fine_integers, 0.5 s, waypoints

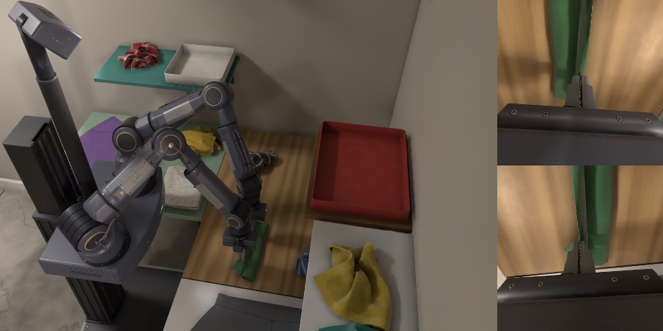R 478 -18 809, 2 0 -100, 100 -6 2, 2. L 490 108 809, 2 0 -100, -100 6 -2, 2. Base. Camera 681 -927 2154, -13 70 -70, 99 16 -2
47771,-1800,80871,22723,21465,149,157,49037,10839,80898,-21461,22779,-243,169,0,0,0

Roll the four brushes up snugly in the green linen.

49415,-1931,81671,22729,21453,130,298,50878,10740,81698,-21561,22861,55,273,0,1,2
